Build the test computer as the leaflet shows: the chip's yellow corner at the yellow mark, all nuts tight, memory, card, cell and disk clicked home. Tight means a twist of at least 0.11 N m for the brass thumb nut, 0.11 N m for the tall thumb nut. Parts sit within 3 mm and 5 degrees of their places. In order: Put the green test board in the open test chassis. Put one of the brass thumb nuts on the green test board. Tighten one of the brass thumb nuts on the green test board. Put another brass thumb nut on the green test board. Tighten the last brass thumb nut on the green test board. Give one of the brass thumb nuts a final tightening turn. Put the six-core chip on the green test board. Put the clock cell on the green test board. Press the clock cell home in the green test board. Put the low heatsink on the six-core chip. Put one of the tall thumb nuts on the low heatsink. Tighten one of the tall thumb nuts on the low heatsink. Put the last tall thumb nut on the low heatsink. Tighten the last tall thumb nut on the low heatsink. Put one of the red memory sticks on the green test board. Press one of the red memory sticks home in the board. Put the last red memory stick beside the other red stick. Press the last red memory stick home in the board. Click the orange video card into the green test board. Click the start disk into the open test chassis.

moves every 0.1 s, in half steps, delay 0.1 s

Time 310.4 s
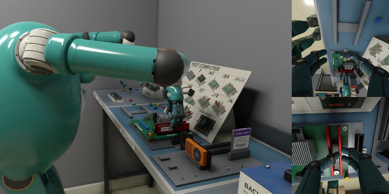C513 R529577473503600494535493407000t500492643i512508646m488508645e515517403 L486552547513593465593500535068t500543645i512458647m488458647e417503607

R500508498
R500504498500500502500
R500500498
R500496498
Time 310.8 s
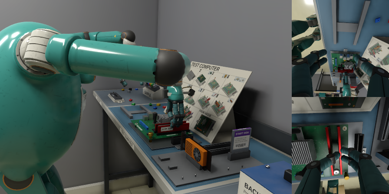C513 R529577473502600494535493407000t500492644i512508646m488508645e515516403 L486552547513593465593500535068t500543645i512458647m488458647e417503608

R500496498
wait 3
R500496500
Rt500525485i500480490m500480490
Rt500509496i500493497m500493497
